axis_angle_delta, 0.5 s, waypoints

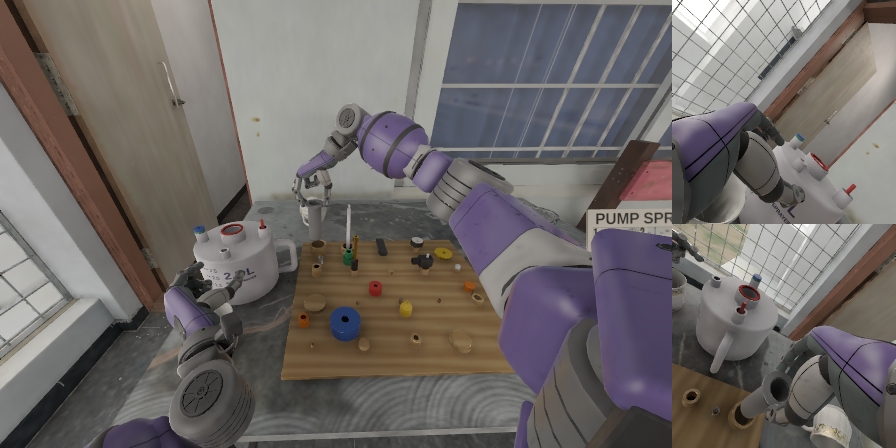R 605 -445 178, 0 0 -100, 83 56 0, 43, tips 15 14 124, 24 72 125, 6 72 125, -10 41 59. L 560 -159 148, 61 -78 -13, -79 -59 -19, 41, tips 15 -8 125, 15 -86 126, 6 -44 75, -10 -40 66. Base. Head -48 31. Camera 182 -67 442, 58 -64 -51, -74 -67 0

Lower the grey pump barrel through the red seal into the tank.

right position: 5.3 6.1 8.0; gripper: 2.8; thumb: 0.1 2.1 -0.3; index: -0.1 -1.0 -0.2; middle: 0.0 -1.1 -0.3; ring: 0.0 0.2 -0.3
left position: 0.0 0.0 0.0; gripper: 4.1; thumb: 0.0 0.0 0.0; index: 0.0 0.1 0.0; middle: 0.0 0.0 0.0; ring: 0.0 0.0 0.0
base: 0.0 0.0 0.0
head: 1.0 0.0
